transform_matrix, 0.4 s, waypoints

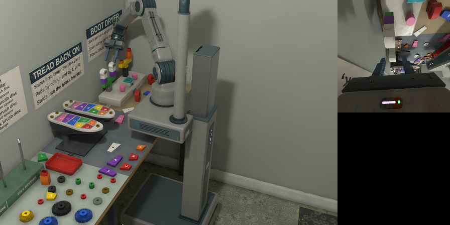R 517 -214 252, -3 63 -77, -100 -7 -2, 46. Base. Camera -612 1588 1174, 32 -79 -52, -92 -39 3
matrix: 0.069 -0.997 -0.028 0.517 -0.772 -0.071 0.632 -0.214 -0.632 -0.022 -0.775 0.252; gripper: 0.046
base: 0.000 0.000 0.000

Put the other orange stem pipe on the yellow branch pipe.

matrix: 0.069 -0.997 -0.030 0.490 -0.770 -0.073 0.633 -0.063 -0.634 -0.021 -0.773 0.258
